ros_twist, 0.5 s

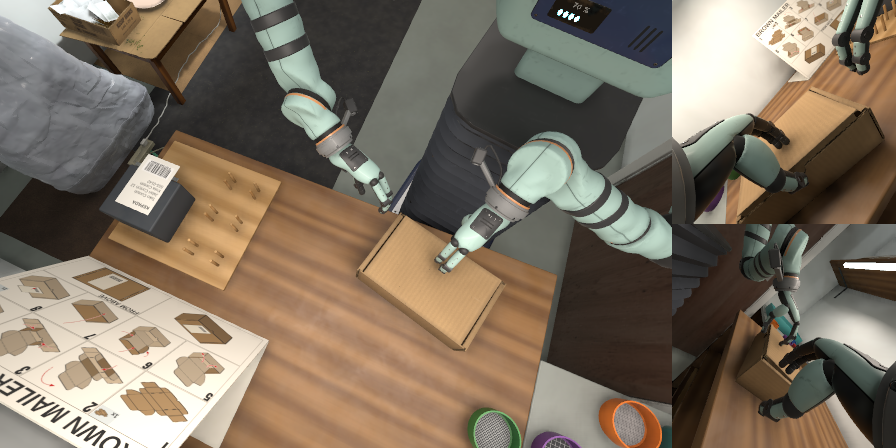R 388 -166 95, 13 37 -92, 22 89 39, 50, tips 12 8 105, 18 70 106, 3 71 105. L 394 0 84, 16 -8 -98, -98 7 -17, 46, tips 14 -12 105, 18 -67 105, 4 -73 106. Base. Camera 633 -72 662, -27 -20 -94, -56 83 -2

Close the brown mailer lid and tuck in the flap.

right_twist: {linear: {x: 0.000, y: 0.001, z: 0.000}, angular: {x: 0.00, y: 0.00, z: 0.00}}
right_gripper: {position: 0.050}
right_thumb: {thumb_x: 0.000, thumb_y: 0.000, thumb_z: 0.000}
right_index: {index_x: 0.000, index_y: 0.000, index_z: 0.000}
right_middle: {middle_x: 0.000, middle_y: 0.000, middle_z: 0.000}
left_twist: {linear: {x: -0.004, y: 0.000, z: -0.009}, angular: {x: 0.02, y: 0.17, z: -0.01}}
left_gripper: {position: 0.063}
left_thumb: {thumb_x: -0.002, thumb_y: 0.012, thumb_z: 0.000}
left_index: {index_x: 0.000, index_y: -0.013, index_z: 0.000}
left_middle: {middle_x: -0.002, middle_y: -0.017, middle_z: -0.001}
cmd_vel: {linear: {x: 0.000, y: 0.000}, angular: {z: 0.000}}
